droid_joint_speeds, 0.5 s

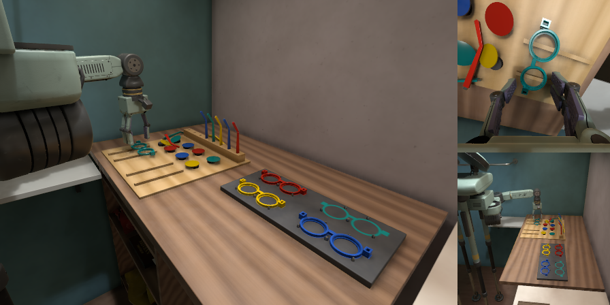R joints -104 95 85 100 84 94 81, 531 415 855, 0 0 -100, -97 -22 0, 65. Torso joints 618. Base. Camera 207 -403 1135, 64 67 -37, 73 -68 3

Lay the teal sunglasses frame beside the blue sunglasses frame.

[0.00, -0.04, 0.06, 0.01, 0.05, -0.05, 0.00, 0.59, 0.000, 0.000, 0.000, 0.000]
